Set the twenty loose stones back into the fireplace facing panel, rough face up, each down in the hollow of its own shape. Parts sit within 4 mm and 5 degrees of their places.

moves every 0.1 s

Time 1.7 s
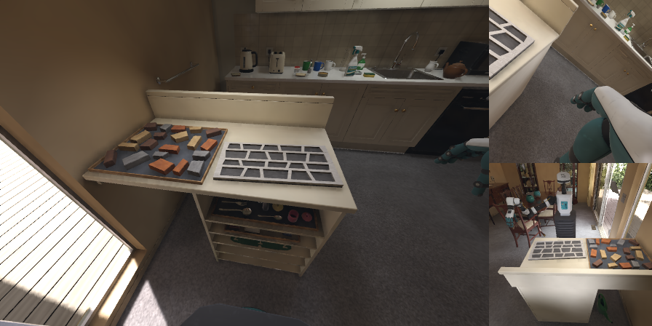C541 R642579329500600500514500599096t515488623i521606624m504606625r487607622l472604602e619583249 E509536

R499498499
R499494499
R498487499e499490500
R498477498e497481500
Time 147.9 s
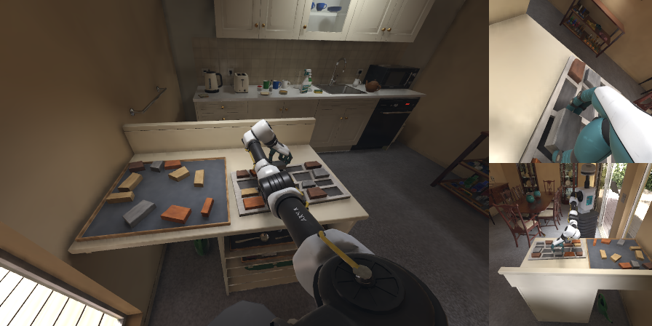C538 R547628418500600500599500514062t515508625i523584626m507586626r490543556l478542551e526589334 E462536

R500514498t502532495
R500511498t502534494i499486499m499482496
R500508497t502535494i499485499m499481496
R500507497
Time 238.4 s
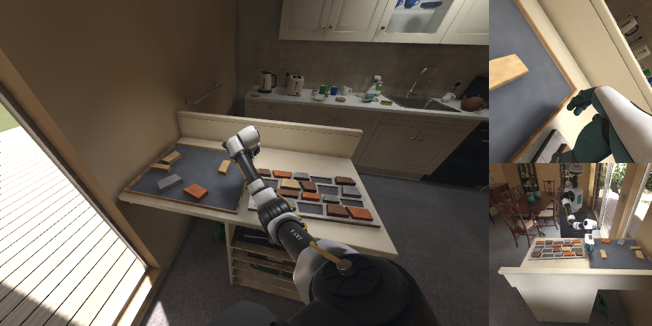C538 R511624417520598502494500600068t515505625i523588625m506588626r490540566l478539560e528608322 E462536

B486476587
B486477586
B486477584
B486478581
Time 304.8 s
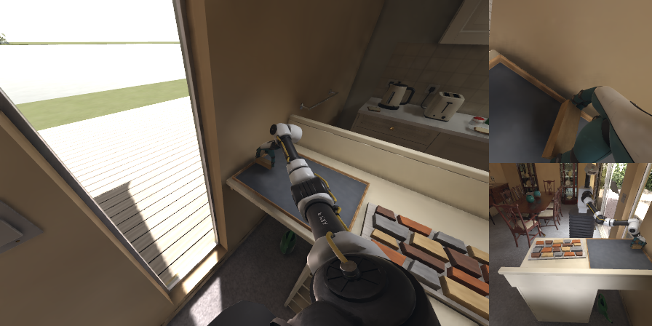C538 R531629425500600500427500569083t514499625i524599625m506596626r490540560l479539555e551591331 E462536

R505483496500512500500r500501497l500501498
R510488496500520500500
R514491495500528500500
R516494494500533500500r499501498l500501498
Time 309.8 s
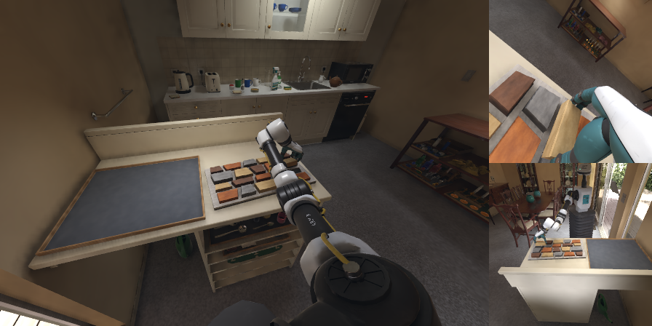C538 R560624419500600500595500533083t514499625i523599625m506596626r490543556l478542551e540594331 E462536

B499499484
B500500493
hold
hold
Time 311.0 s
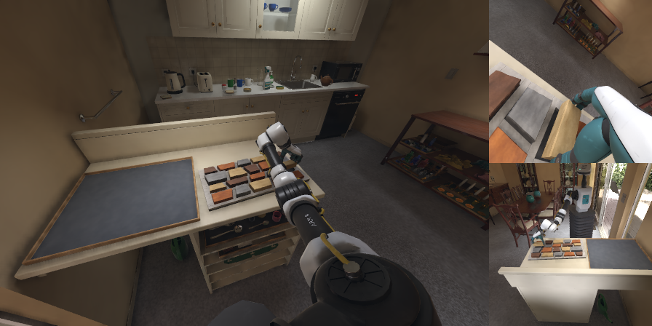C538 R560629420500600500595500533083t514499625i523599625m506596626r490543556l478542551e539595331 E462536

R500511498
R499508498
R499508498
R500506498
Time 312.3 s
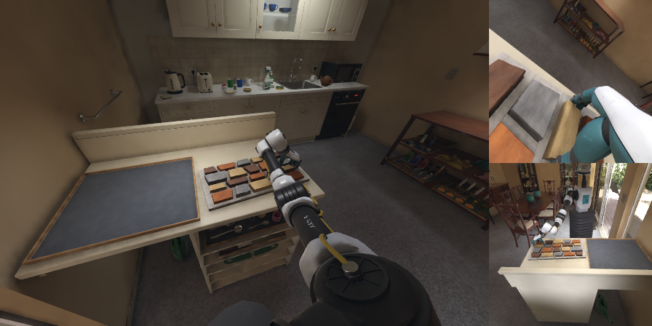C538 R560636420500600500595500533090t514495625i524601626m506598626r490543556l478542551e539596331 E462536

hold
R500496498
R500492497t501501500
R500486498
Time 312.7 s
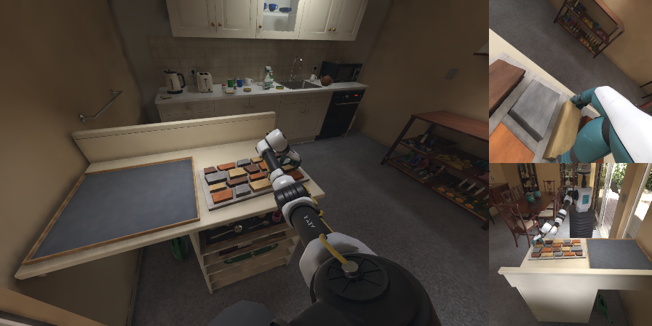C538 R560636420500600500595500533092t514495625i524603625m506600626r490543556l478542551e539596330 E462536

R500478498m500501500
R498474497502497501500t500498500i500499500r500499502l500499501
R495474493505492503500t500497500m500502500r500498506l501498505
R490474489507486505500t500493499i500504499m500506500r500498504l501497505
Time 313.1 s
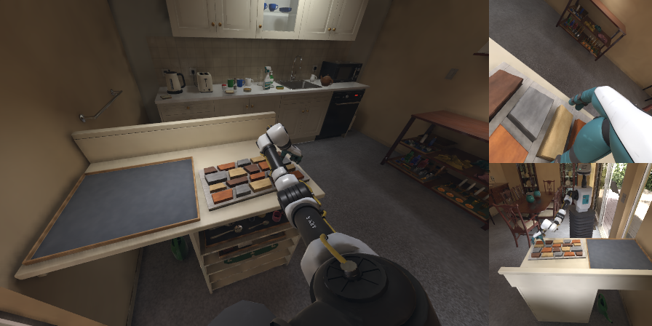C538 R559627419498600503593501537093t515493625i523601626m506601626r490542558l478541552e543598329 E462536

R485470485509483505500r500498507l501498506
R480467482509483505500l500500503
R473462478509483506500r500499505l500500503
R467458475508484506500r500500502
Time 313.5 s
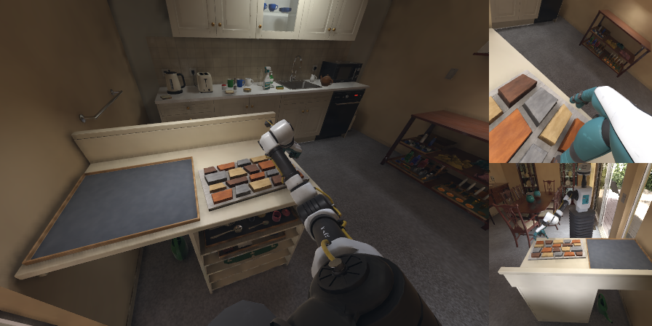C538 R551615414489599514582501557096t515488623i524605624m506606626r490540565l478539558e558603322 E462536

R464460473507486505500
R466467475505489504500r500500501l501500501
R472475480
R480483486
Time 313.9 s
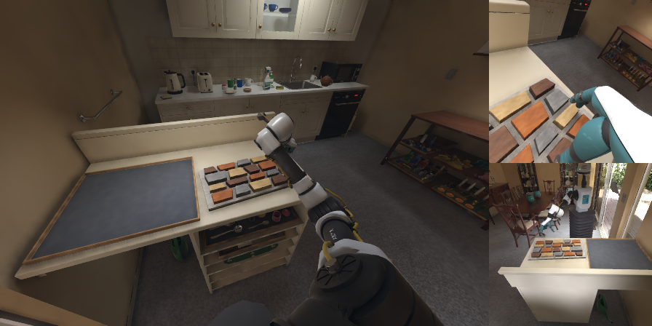C538 R539602404482597519572500569096t515488623i524606624m506606626r490540566l479539559e564602321 E462536

R488491492
hold
hold
hold
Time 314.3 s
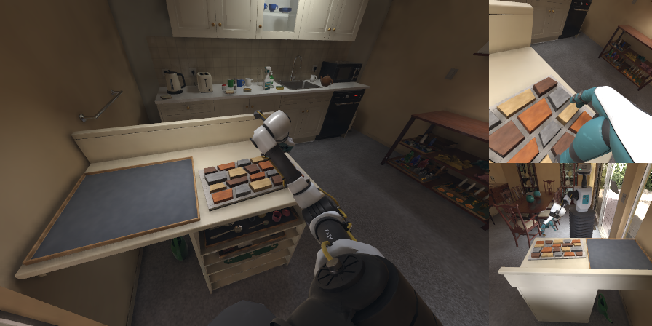C538 R536601402482597518572500569096t515488623i524606624m506606626r490540566l479539559e560603321 E462536

hold
hold
R499497500
hold
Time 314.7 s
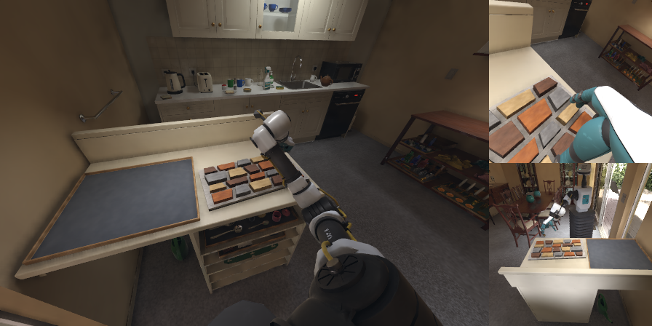C538 R536600403482597518572501569096t515488623i524606624m506606626r490540566l479539559e560603321 E462536

R499498499
hold
hold
hold
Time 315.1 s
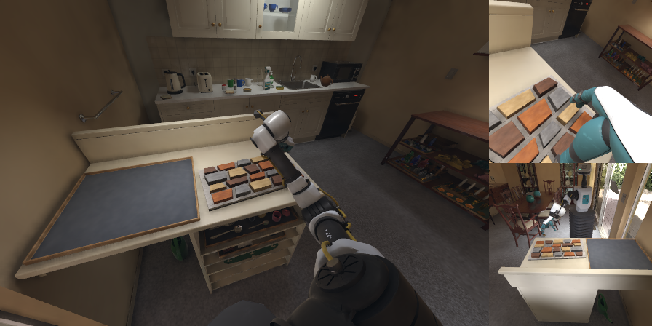C538 R536601403482597518572501569096t515488623i524606624m506606626r490540566l479539559e560603321 E462536

hold
hold
hold
hold
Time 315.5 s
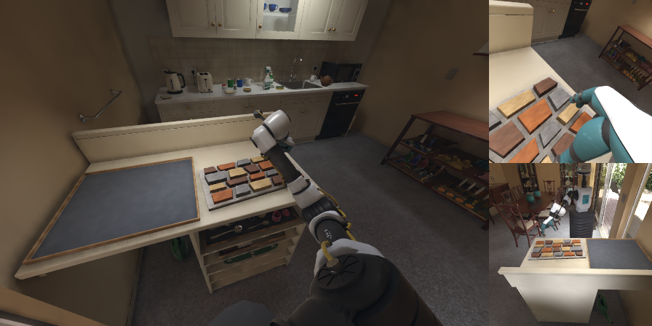C538 R536601403482597518572501569096t515488623i524606624m506606626r490540566l479539559e560603321 E462536

done
